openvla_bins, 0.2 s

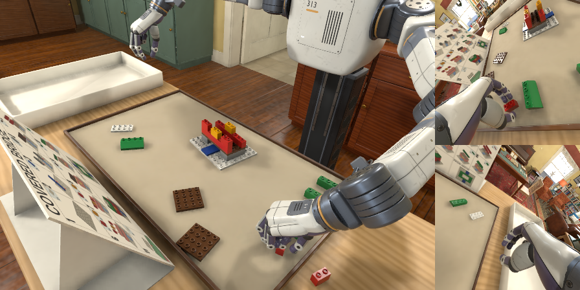R -232 -300 978, -3 80 59, -86 29 -43, 17, tips 15 30 124, 24 63 125, 7 63 125, -10 40 66, -21 39 60. L 128 191 577, -2 81 59, 89 28 -35, 27, tips 15 -25 124, 24 -68 125, 7 -67 125, -10 -41 66, -22 -39 60. Base. Camera 519, 3 -81 -59

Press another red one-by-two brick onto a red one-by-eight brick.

128 128 128 128 128 128 46 128 128 128 128 128 128 128 128 128 128 128 128 128 128 128 128 128 128 128 128 128 51 128 124 128 128 132 128 128 131 128 128 128 128 128 128 128 128 128 128
